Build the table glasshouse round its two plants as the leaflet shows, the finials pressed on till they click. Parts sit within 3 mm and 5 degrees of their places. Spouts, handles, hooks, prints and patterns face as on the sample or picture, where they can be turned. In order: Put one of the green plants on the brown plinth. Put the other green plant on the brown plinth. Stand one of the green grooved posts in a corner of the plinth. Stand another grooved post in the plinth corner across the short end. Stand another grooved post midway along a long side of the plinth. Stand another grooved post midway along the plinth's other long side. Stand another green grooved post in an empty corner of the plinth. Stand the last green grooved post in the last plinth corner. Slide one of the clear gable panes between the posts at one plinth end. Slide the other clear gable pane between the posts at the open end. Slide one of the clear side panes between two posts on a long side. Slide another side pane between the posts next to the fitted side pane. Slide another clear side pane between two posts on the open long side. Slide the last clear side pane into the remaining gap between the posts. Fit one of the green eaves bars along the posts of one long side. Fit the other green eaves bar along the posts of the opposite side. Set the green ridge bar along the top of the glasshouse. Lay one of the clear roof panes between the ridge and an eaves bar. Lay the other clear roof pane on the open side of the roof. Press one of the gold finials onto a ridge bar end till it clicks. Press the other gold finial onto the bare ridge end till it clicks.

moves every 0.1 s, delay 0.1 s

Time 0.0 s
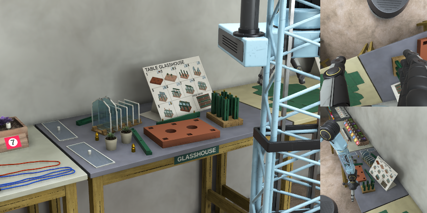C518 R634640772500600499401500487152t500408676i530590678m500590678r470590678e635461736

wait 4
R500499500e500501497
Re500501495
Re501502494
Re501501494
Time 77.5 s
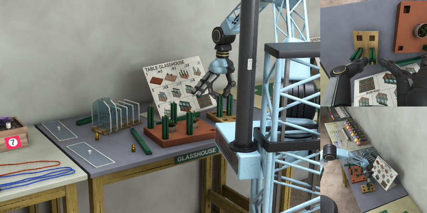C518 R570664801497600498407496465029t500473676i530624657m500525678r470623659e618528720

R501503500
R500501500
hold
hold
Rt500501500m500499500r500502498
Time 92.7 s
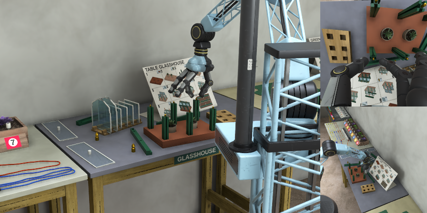C518 R542658787492600496410491457029t500473676i530618662m500526678r470620661e608524716

R497496500t500505500i500505496m500495500
R493492499500499500500
R482489497500498500500t500505500m500495500
R469488495500497499500t500504499i500498501m500494498r500499501
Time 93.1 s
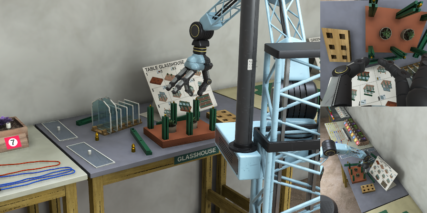C518 R540656787492600496410491457021t500477676i530625656m500521678r470625657e608524716

R456490493501496499500t500512496i500496504m500481493r500496504
R449492492501496499500t500501500i500500499m500498500r500500499
R447494492501496499500t500507498i500497503m500491497r500498501
R446496493501496500500t500495502i500502498m500509504r500504497
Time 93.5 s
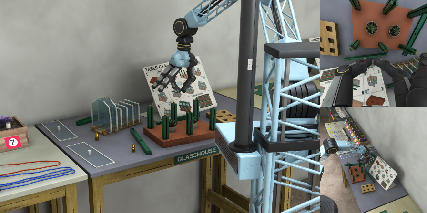C518 R521652783494600496413493452004t500483674i530623658m500511675r470621660e599525716

R446496493501495500500r500505496
R447496492500495500500r500505496
R446496492500495500500r500503497
R446497492501495500500r500501499
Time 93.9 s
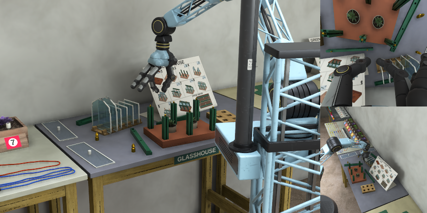C518 R498650780495600496416493446014t500480676i530624657m500518678r470624658e586530719

R446496492501496500500
R446496492501496499500r500503497
R447496492501495499500
R446497492501495500500
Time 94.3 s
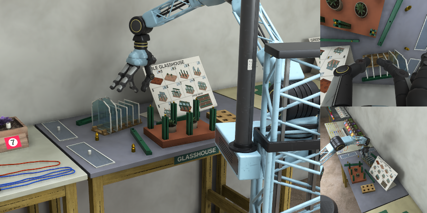C518 R475648776497600497420495440015t500479676i530625657m500518678r470623659e571537722

R446497492501495500500
R447497492501496500500
R448498492501496500500e463528501
R452498493501496500500
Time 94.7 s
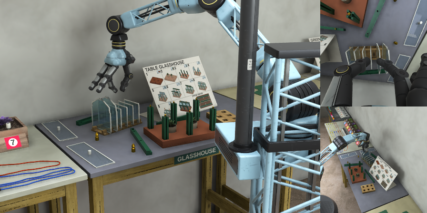C518 R451647773498600497424496435015t500479676i530625657m500518678r470623659e554547722

R460501495501496500500
R468503495501497500500
R480504497
R490504499500499501500
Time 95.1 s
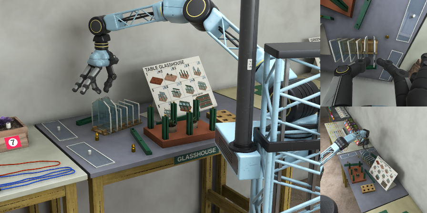C518 R435647770499600498428497431015t500479676i530625657m500518678r470623659e539559721

R496503500
hold
hold
hold
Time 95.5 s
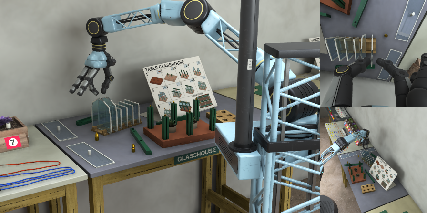C518 R433649770498600497428497430015t500479676i530625657m500518678r470623659e537562721

hold
hold
R500504500501499500500
R500508501501499499500
R500513501500499499500
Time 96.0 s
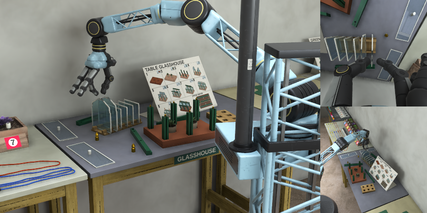C518 R433650770498600498429497430015t500479676i530625657m500518678r470623659e537561720

R500517501500499500500
R500518501
R500516500
R500512499
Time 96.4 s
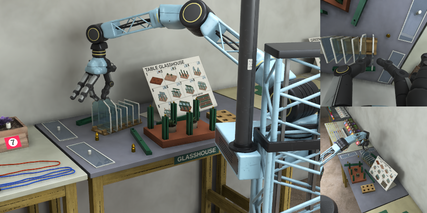C518 R433657771499600498429498429015t500479676i530625657m500518678r470623659e536564721

R501508500
hold
R500501500
hold
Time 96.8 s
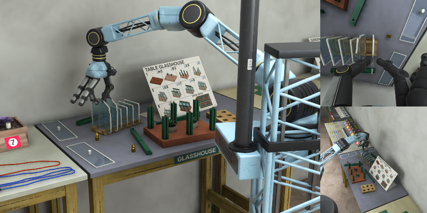C518 R433660771499600498429498429015t500479676i530625657m500518678r470623659e536565722

hold
Rt500502500m500498500r500502498
Rt500505500m500495500
Rm500494500
Rt500505500m500494500
Rt500505500m500494500
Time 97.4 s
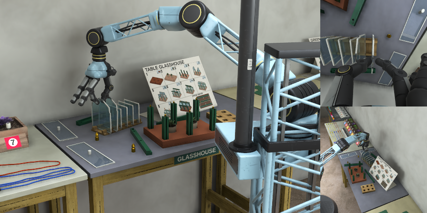C518 R433660771498600498429498429007t500483676i530625657m500514678r470622660e536565722

Rt500505500m500494500
R500499500t500505500
R500494500t500504498i500498502m500492496r500502498
R501487500t500509495i500494505m500484491r500498501
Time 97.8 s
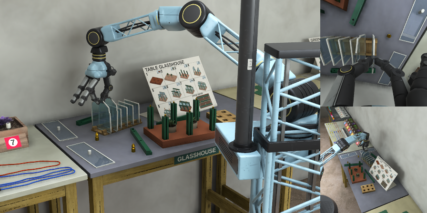C518 R433659771499600498429498429000t500487677i530625657m500510679r470622660e536565722

R501475500t500513493i500493506m500477488r500494505
R500465500i500492506m500479489r500493506
R500455499t500513494i500492506m500479489r500494504
R500447499i500492506r500495503
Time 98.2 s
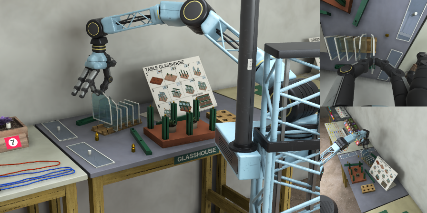C518 R433648771498600498429498429000t500488675i530616663m500509678r470614666e536562720

R501443500i500492505r500495503
R503445500i500492505r500493504
R511452500500501499500i500492505r500492505
R521461500500502500500i500492505r500493504
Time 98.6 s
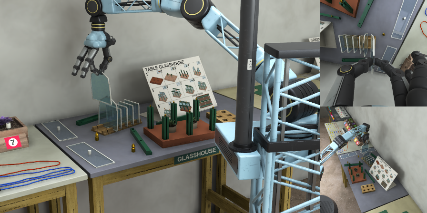C518 R434624771498600498429498429000t500488675i530607670m500509678r470606671e536556716

R531478500500502500500i500492504r500494503
R538493500499503500500i500493504
R544502500499504500500e544469502
R550503500499504501500i500496502r500497501
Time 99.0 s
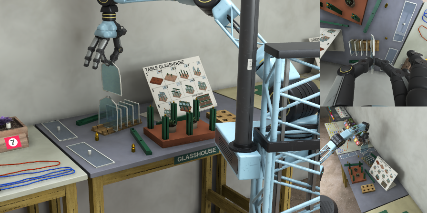C518 R448617771498600498427497432000t500488675i530598675m500509678r470599675e548544715

R555502499499504501500
R556502499499505500500r500497501
R556503499499505500500
R557503500499505500500
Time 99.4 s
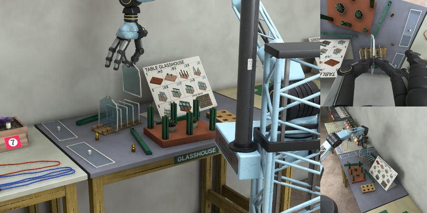C518 R471618771497600498422496437000t500488675i530595677m500509678r470596676e568530713

R557502499499505501500
R556503499499504501500
R556503499499504500500
R556503500499505500500
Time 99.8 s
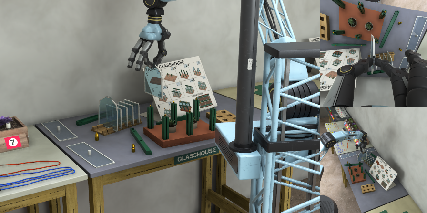C518 R495620770495600498418495443000t500488675i530595677m500509678r470595676e585519706

R557503500499505500500
R557503500499505500500
R557503500499504500500
R556503499499504500500
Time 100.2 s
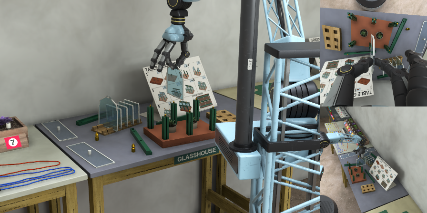C518 R519621771494600497414493449000t500488675i530595677m500509678r470595676e598511697

R555503499499505500500
R552504499499505500500
R544505500499503500500
R534507500499502500500
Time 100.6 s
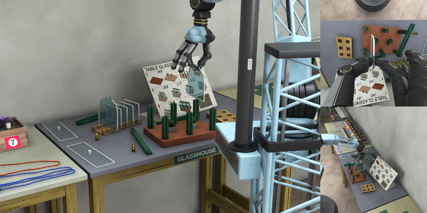C518 R542623771492600497411492455000t500488675i530595677m500509678r470595676e607506688

R521508500499502499500
R510508500
R503505500
hold
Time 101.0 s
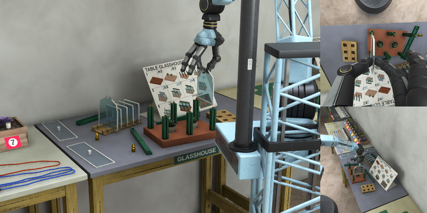C518 R550626771493600496410492456000t500488675i530595677m500509678r470595676e610506686

hold
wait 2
R499502500
R498505500500500501500
R499507500
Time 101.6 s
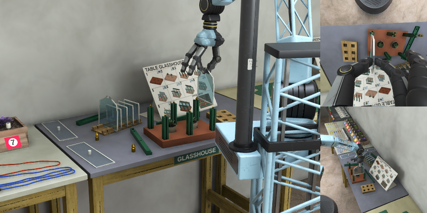C518 R550627771493600496410492457000t500488675i530595677m500509678r470595676e610506686

R500507500
R500507500
R500508500
R500510500
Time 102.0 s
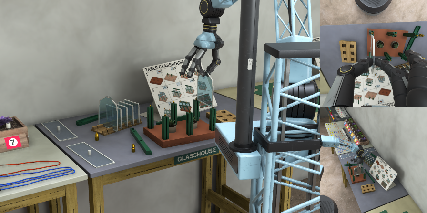C518 R550630771492600496410491457000t500488675i530595677m500509678r470595676e610506688

R500512499
R500518500
R500522500
R500524500
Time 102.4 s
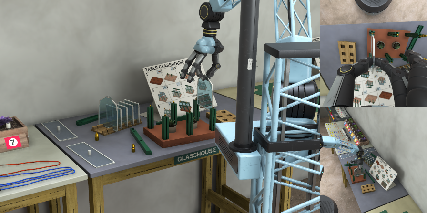C518 R550635771492600496410491457000t500488675i530595677m500509678r470595676e610508691

R500524500
R500523500
R500521500
R500519500
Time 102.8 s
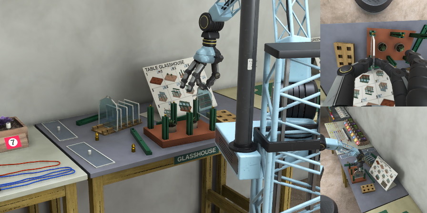C518 R549646771492600496410491457000t500488675i530595677m500509678r470595676e610511697

R500517500
R500513500
R500509499
R501505499
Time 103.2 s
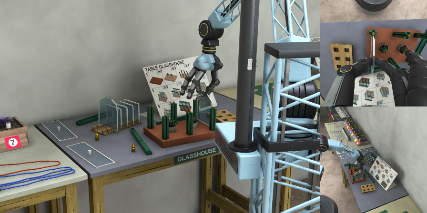C518 R549653771492600496410491456000t500488675i530595677m500509678r470595676e609513701

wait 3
Rt500510496m500484493
Rt500503499m500494498
Rt500499500m500501500
hold
Rt500499500
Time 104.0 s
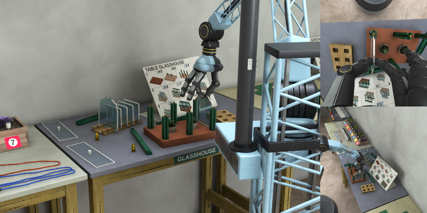C518 R550654770492600496410491456001t500487675i530595677m500510678r470595676e609513701

Rt500499500m500500499
Rt500497500m500502500
Rt500492500i500510495m500508500r500510495
Rt500492500i500517491m500509500r500517491
Rt500495500i500519489m500506500r500517490
R500499500t500499500i500516489m500502500r500516489
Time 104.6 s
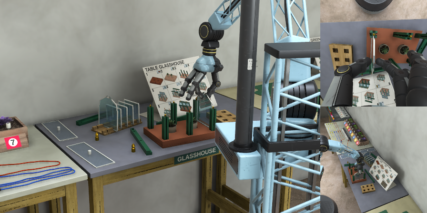C518 R550654770492600496410491457013t500480675i530603672m500517678r470604672e609513701

R500494500i500512491r500514490
R500488500i500510492r500510492
R500477500r500506495
R496469500i500503497
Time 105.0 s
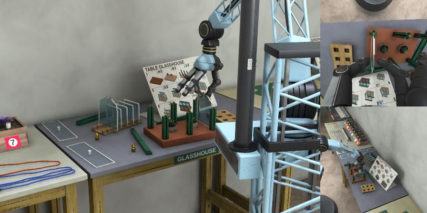C518 R550652771492600496410491456017t500479675i530621660m500519678r470622660e610512700

R480469501500499500500
R462477503500497500500i500501499
R450489504500496500500i500504496
R446497504500495500500
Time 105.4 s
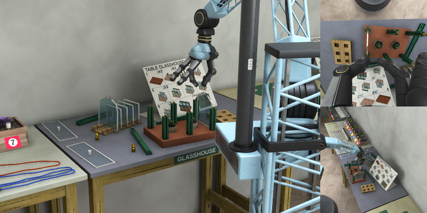C518 R541640771492600496411491455017t500479675i530621660m500519678r470624657e607510696

R446502504500495500500
R446504504500496500500i500503497
R446504504500496500500
R446504504500495500500
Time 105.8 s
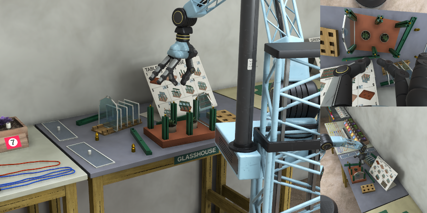C518 R518640773493600495414492449017t500479675i530622660m500519678r470624657e597517705

R447505505501495501500
R447505504501496501500i500503497
R447504504501496501500
R446504504500495500500
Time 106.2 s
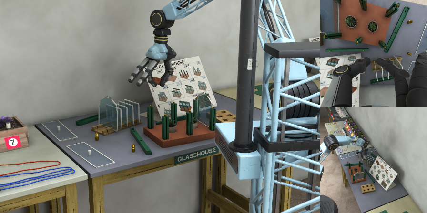C518 R495642774494600495418492443017t500479675i530621660m500519678r470624657e584525714

R447505504500495500500i500503497
R447505504501496501500
R447504504501496501500
R447504504501496501500i500503497
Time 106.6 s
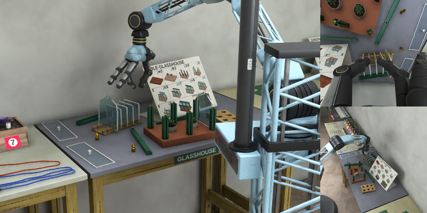C518 R472644776494600494422492438017t500479675i530619662m500519678r470624657e568537721

R448506504501496501500
R452507503501496501500i500503497
R461507503501496500500i500503497
R471507503500497500500
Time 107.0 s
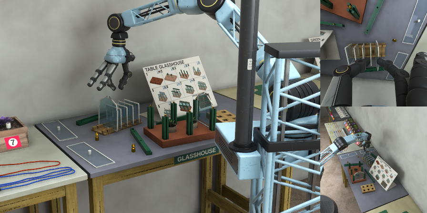C518 R450646777494600494426492433017t500479675i530617663m500519678r470624657e551551724

R482507502
R490506501
R496503500501500501500i500506495
hold
